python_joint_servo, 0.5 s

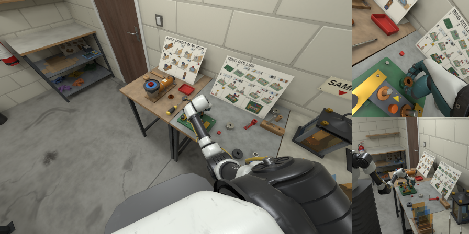R joints 16 12 83 -19 -75 50, 502 -395 50, -1 -3 -100, 64 -77 2, 24, tips 15 26 124, 24 65 125, 6 65 126, -10 43 56, -22 42 51. Torso joints 456. Base. Head -22 52. Camera 61 -33 701, 57 -23 -79, -38 -93 0
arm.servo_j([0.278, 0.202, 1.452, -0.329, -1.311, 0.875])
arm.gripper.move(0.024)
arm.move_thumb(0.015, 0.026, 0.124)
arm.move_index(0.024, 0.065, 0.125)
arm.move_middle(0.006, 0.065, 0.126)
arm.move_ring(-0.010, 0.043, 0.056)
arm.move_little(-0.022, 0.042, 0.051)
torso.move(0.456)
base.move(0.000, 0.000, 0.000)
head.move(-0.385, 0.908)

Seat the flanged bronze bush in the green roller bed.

arm.servo_j([0.276, 0.197, 1.428, -0.336, -1.287, 0.885])
arm.gripper.move(0.009)
arm.move_thumb(0.016, 0.042, 0.120)
arm.move_index(0.023, 0.058, 0.123)
arm.move_middle(0.006, 0.056, 0.123)
arm.move_little(-0.021, 0.042, 0.051)
